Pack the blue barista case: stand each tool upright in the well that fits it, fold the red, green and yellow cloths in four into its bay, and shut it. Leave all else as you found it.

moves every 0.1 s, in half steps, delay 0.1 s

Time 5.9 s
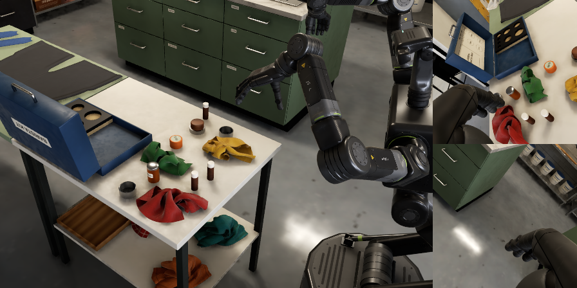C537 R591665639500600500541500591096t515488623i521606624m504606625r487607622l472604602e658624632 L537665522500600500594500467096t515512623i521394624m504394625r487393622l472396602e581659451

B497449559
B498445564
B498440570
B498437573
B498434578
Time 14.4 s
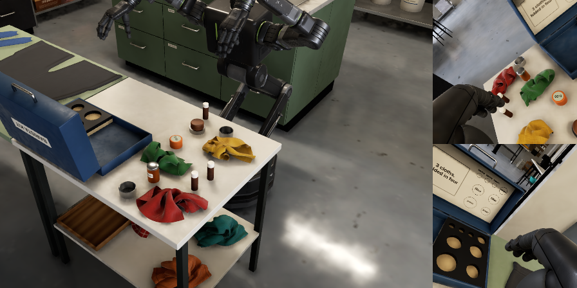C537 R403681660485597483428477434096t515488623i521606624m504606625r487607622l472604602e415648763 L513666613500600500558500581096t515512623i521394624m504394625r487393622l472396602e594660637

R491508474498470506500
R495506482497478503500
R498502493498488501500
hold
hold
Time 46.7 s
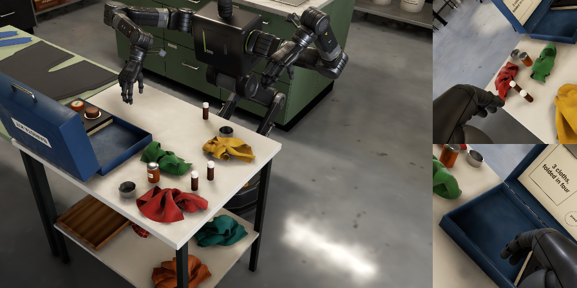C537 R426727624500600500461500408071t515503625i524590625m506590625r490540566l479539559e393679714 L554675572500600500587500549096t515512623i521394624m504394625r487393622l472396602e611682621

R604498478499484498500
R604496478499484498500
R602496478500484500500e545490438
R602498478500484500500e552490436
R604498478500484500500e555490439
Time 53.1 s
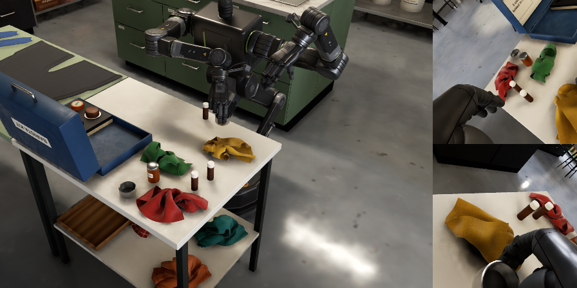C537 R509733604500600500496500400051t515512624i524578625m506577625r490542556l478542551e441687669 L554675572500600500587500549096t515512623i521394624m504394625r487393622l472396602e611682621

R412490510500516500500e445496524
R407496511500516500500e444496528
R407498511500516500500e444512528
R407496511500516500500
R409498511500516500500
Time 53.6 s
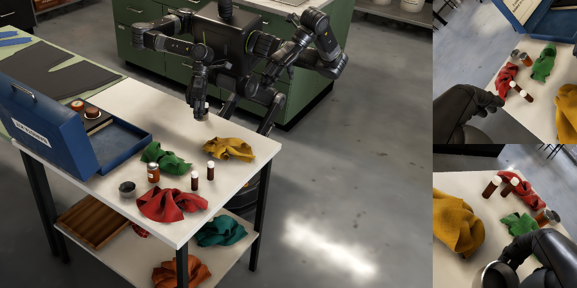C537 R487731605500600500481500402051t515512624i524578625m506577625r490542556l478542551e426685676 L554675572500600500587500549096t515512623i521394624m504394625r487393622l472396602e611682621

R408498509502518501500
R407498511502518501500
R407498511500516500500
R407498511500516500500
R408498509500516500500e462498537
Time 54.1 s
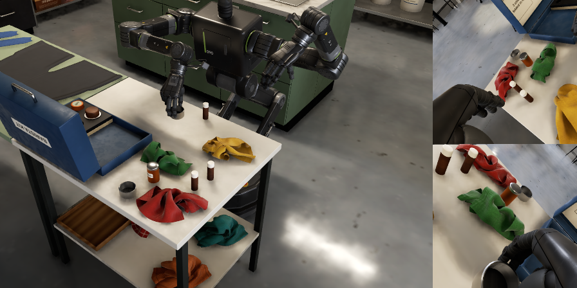C537 R464731607500600500467500406051t515512624i524578625m506577625r490542556l478542551e413688685 L554675572500600500587500549096t515512623i521394624m504394625r487393622l472396602e611682621

R410496509499516502500e464496537
R409496511499516502500e466498538
R409498511500516500500e469502537
R405498510500518500500
R405498510500518500500
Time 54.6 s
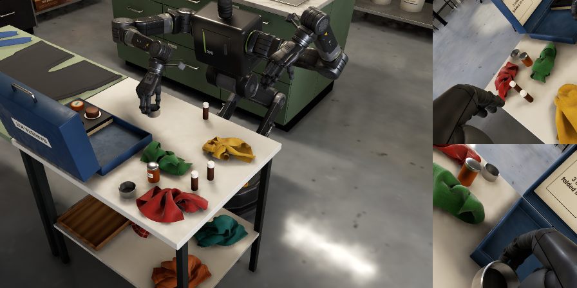C537 R440731609500600500454500411051t515512624i524578625m506577625r490542556l478542551e403688695 L554675572500600500587500549096t515512623i521394624m504394625r487393622l472396602e611682621

R407498511500516500500
R409498511500516500500
R407498511499516502500
R407496511499516502500e484498527
R408496509500516500500e487496523
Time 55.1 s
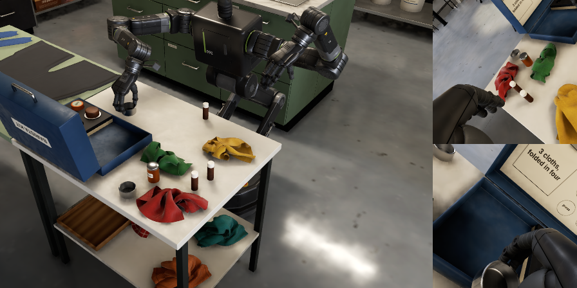C537 R416731611500600500441500419051t515512624i524578625m506577625r490542556l478542551e397689703 L554675572500600500587500549096t515512623i521394624m504394625r487393622l472396602e611682621

R408496509500518500500e490498520
R407498511500518500500e491502518
R407498511498516501500e492502514
R407498511498516501500
R407498511499516502500
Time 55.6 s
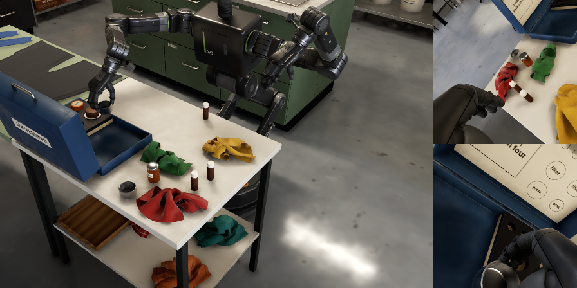C537 R393731613500600500430500429051t515512624i524578625m506577625r490542556l478542551e394689709 L554675572500600500587500549096t515512623i521394624m504394625r487393622l472396602e611682621

R407498511500518500500
R407498511500518500500t500513499r500501500
R407496511500516500500
R407498511499516502500
R416504509498514501500e507498481
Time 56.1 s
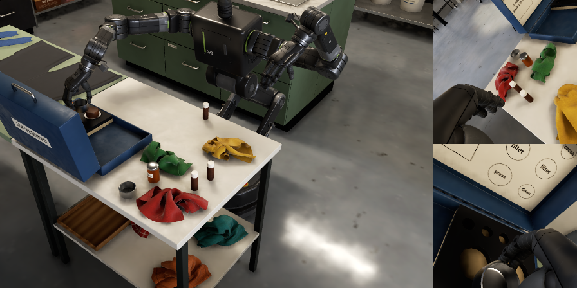C537 R369731615500600501420501440051t515512624i524578625m506577625r490543556l478542551e394690709 L554675572500600500587500549096t515512623i521394624m504394625r487393622l472396602e611682621

R431516509499510502500
R446524507499506502500
R455536506
R463536506
R471530506
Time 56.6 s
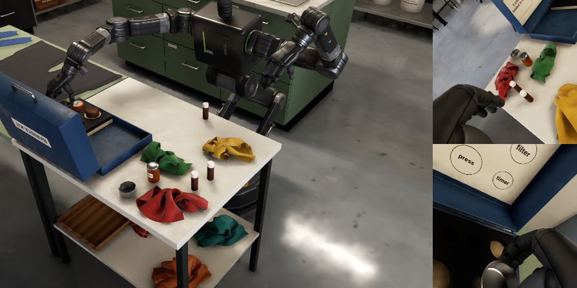C537 R352736616500600500415500447051t515512624i524578625m506577625r490543556l478542551e396692705 L554675572500600500587500549096t515512623i521394624m504394625r487393622l472396602e611682621

R484516504
R495506503
R499498502
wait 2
R499500504
R500502506
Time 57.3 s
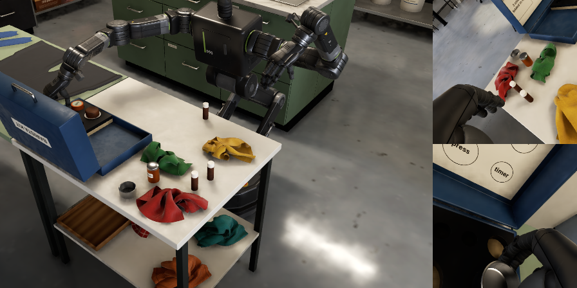C537 R347741616500600500415500447051t515512624i524578625m506577625r490543556l478542551e396695704 L554675572500600500587500549096t515512623i521394624m504394625r487393622l472396602e611682621

R500504506
R501508504
R499510502
R499512502
R501510502
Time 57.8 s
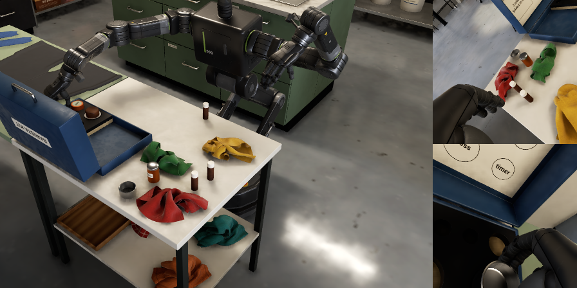C537 R347742617499600500415500447051t515512624i524578625m506577625r490543556l478542551e396696705 L554675572500600500587500549096t515512623i521394624m504394625r487393622l472396602e611682621

R501510504
hold
hold
hold
Rt500509499i500495500m500496499
Rt500503500i500498500m500498500
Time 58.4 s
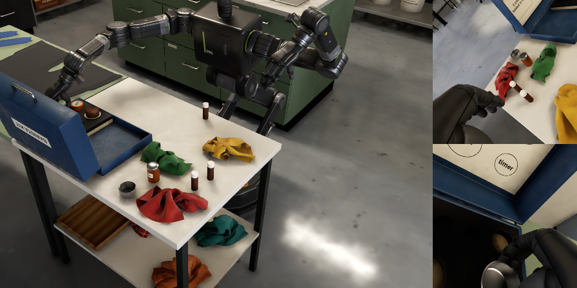C537 R347745617499600500415500447051t515512624i524578625m506577625r490543556l478542551e396697705 L554675572500600500587500549096t515512623i521394624m504394625r487393622l472396602e611682621

R499498502t500499500i500501500m500501500
Rt500499500
Rt500499500i500502500m500502500
Rt500498500i500503500m500503500
Rt500495500i500506500m500507500r500499501l500499501
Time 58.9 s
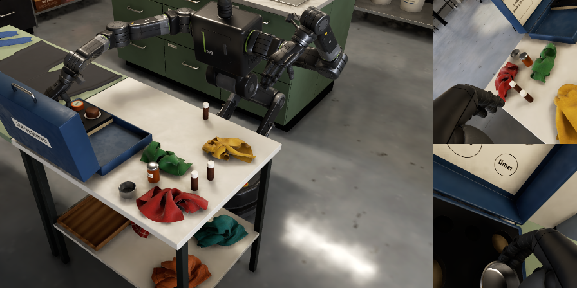C537 R347745617499600500415500447054t515510624i524580625m506579625r490543556l478542551e396697705 L554675572500600500587500549096t515512623i521394624m504394625r487393622l472396602e611682621

Rt500497500r500498504l501498504
Rt500499500i500504500l500499503
Rm500502500r500499507l501498505
Rt500501500l500500503
Rr500500504l500500503
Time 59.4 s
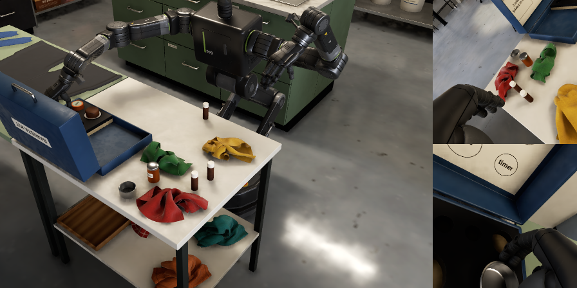C537 R347745617499600500415500447064t515507624i524586625m506586625r490541561l478540555e396697705 L554675572500600500587500549096t515512623i521394624m504394625r487393622l472396602e611682621

Rr500500502l500500502
hold
Rr500500501
Rl501500501
R501488502
R501468502l501499501
R499452502
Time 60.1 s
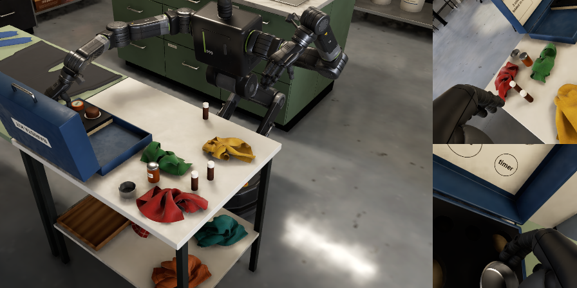C537 R347744617500600500415500447064t515507624i524586625m506586625r490540566l479540559e396697705 L554675572500600500587500549096t515512623i521394624m504394625r487393622l472396602e611682621

R499448504
R501460504
hold
R499494502
hold
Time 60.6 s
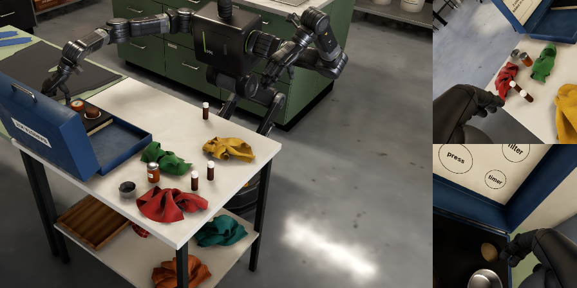C537 R348735617499600500415500447064t515507624i524586625m506586625r490540566l479539560e396693705 L554675572500600500587500549096t515512623i521394624m504394625r487393622l472396602e611682621

R499498502
R501496504t500502500i500497500m500497500
R511486505500496500500t500505500i500495500m500495500
R523472507500490500500m500495500
R538454507498486499500t500504500i500495500m500495500e487476523
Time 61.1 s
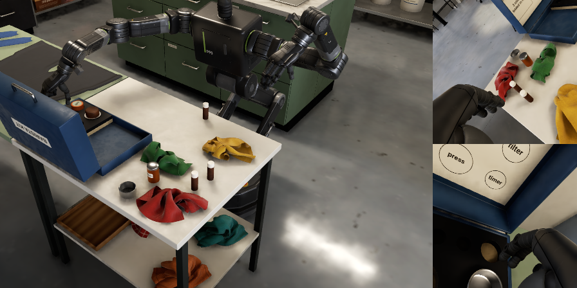C537 R348734617499600500416500446059t515509624i524584625m506584625r490540566l479539560e396692705 L554675572500600500587500549096t515512623i521394624m504394625r487393622l472396602e611682621

R550446508499482498500t500504500i500495500m500495500
R574460511501478498500t500504500
R594480513501476498500
R604494514500476500500t501510499i499494499m500495499r500500498l500500498
R608498515500476500500t500501500i500499500m500499500r500499500l500501500
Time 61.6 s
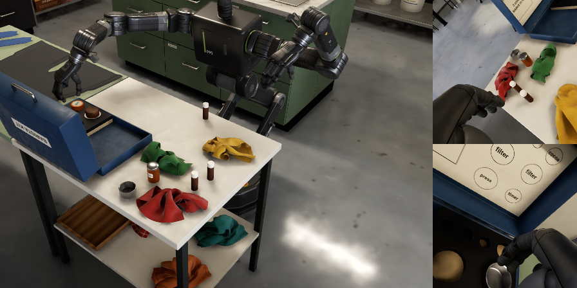C537 R364725619500600500426500433047t515515624i524577626m506577625r490540566l479539560e392688714 L554675572500600500587500549096t515512623i521394624m504394625r487393622l472396602e611682621

R610500515501476498500i500501500m500501500r500500501l500500501e491496522
R610500515501476498500r500500501l500500501
R608498515501476498500
R610498515501476498500i500501500
R610500515501476498500
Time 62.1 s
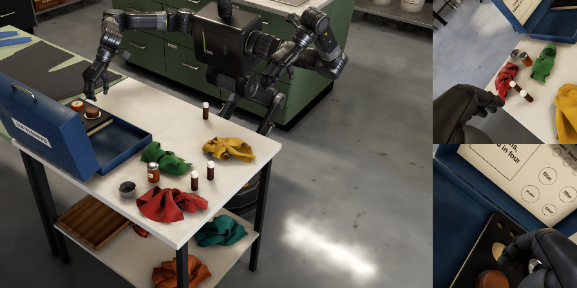C537 R392725622499600500442499419045t515517624i524577625m506577625r490540566l479539560e389688719 L554675572500600500587500549096t515512623i521394624m504394625r487393622l472396602e611682621

R611500513501474498500e505494491
R609498513500474500500
R608496515500476500500
R608500515501476498500
R610498515501476498500
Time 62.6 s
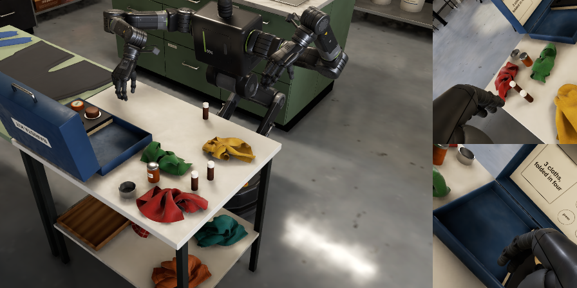C537 R420725625499600500461500408046t515516624i524577625m506577625r490540566l479539560e390687717 L554675572500600500587500549096t515512623i521394624m504394625r487393622l472396602e611682621

R610498515501476498500
R610498515500476500500e520488460
R608498515500474500500
R608496515500474500500
R608498515501476498500
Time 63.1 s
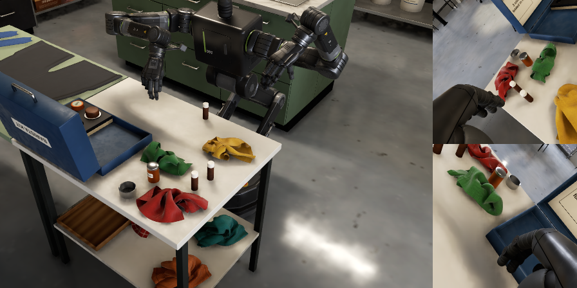C537 R448725628499600500482500402046t515516624i524577625m506577625r490540566l479539560e395685707 L554675572500600500587500549096t515512623i521394624m504394625r487393622l472396602e611682621

R608498515501476498500
R611498513500476500500e541486443
R609498513500476500500
R604498514500480500500
R597500516501484498500
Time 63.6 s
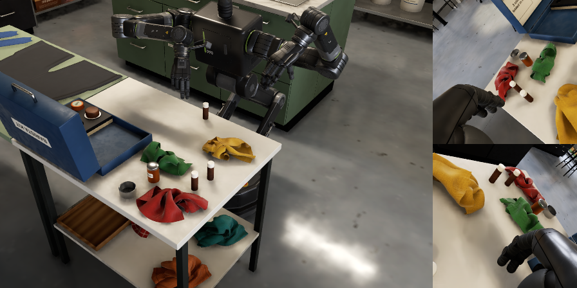C537 R476725632499600500503500400046t515516624i524577625m506577625r490540566l479539560e405683693 L554675572500600500587500549096t515512623i521394624m504394625r487393622l472396602e611682621

R576500512499490498500
R550500508
R524500505
hold
hold
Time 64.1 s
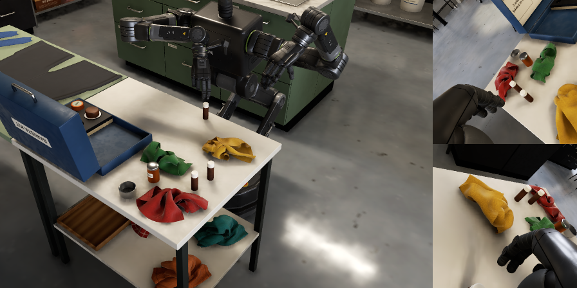C537 R494725634500600500511500401046t515516624i524577625m506577625r490540566l479539560e415682684 L554675572500600500587500549096t515512623i521394624m504394625r487393622l472396602e611682621

hold
hold
R499506504
R499518504
R501534504
R501542504
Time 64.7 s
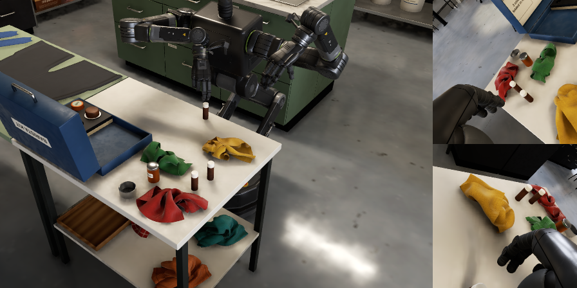C537 R494727634500600500511500401046t515516624i524577625m506577625r490540566l479539560e415684684 L554675572500600500587500549096t515512623i521394624m504394625r487393622l472396602e611682621

R501546504
R501546504e501520496
R501538504
R501526504
R499512504
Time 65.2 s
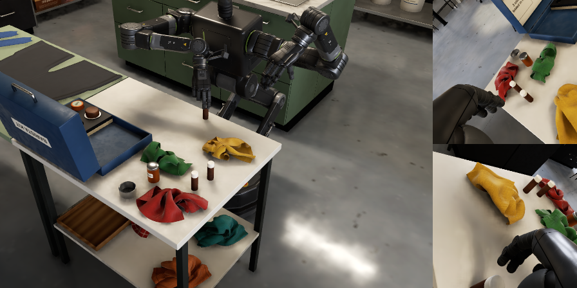C537 R494739634500600500511500401046t515516624i524577625m506577625r490540566l479539560e414689683 L554675572500600500587500549096t515512623i521394624m504394625r487393622l472396602e611682621

R499504502
hold
hold
hold
Rt500505500i500495500m500495500
hold
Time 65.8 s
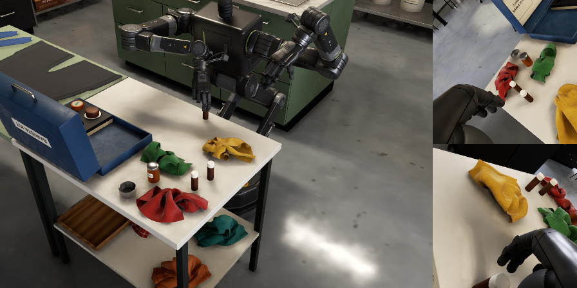C537 R494741634500600500511500401045t515516624i524577625m506577625r490540566l479539560e414691683 L554675572500600500587500549096t515512623i521394624m504394625r487393622l472396602e611682621

Rt500505500i500495500m500495500
Rt500505500i500495500m500495500
Rt500504500i500495500m500495500
Rt500505500i500495500m500495500
Rt500505500i500495500m500495500
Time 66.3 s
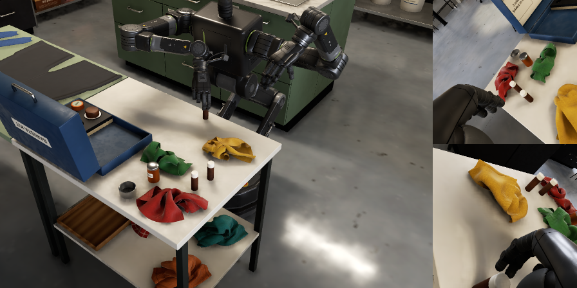C537 R494741634500600500511500401029t515524625i524568625m506568625r490540566l479539560e414691683 L554675572500600500587500549096t515512623i521394624m504394625r487393622l472396602e611682621

Rt500505500i500495500m500495500
Rt500505500i500495500m500495500
Rt500505500i500495500m500495500
Rt500500499i499500500m500495500
Rt500503499i499498499m500499500
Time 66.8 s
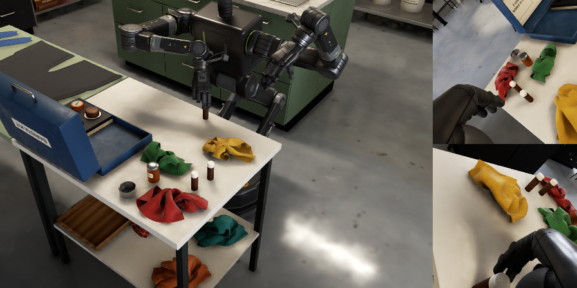C537 R494740634500600500511500401018t515529625i524563626m506561626r490540566l479539560e414691683 L554675572500600500587500549096t515512623i521394624m504394625r487393622l472396602e611682621

Rt500508498i499496499m500499499r500500499l500500499
Rt501511498i500495499m500499499r500500497l501500497
Rm500498499
Rt501508498m500497498r500500497l501500497
Ri499494498r500500497
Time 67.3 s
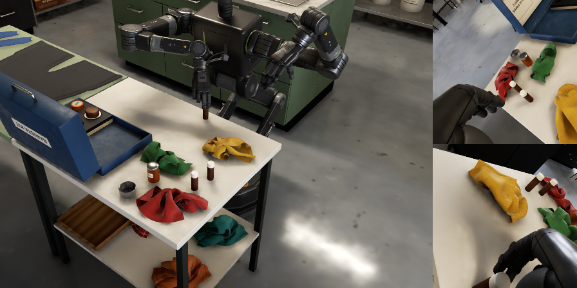C537 R494740634500600500511500401017t515530625i524563626m506561625r490540563l479539557e414691683 L554675572500600500587500549096t515512623i521394624m504394625r487393622l472396602e611682621

Rr500500497l500500498
hold
R499496502i499495499r500501498l500501498
R499488502
R499476502
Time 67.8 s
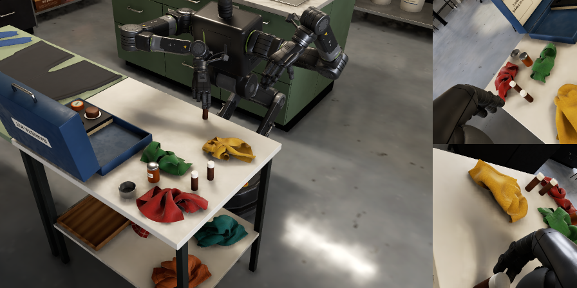C537 R494740634500600500511500401017t515530625i524563626m506560625r490540560l479540554e414691683 L554675572500600500587500549096t515512623i521394624m504394625r487393622l472396602e611682621

R499462504r500501498l500501499
R497452503
R482446503500504500500
R466444503500508500500
R451442503500512500500
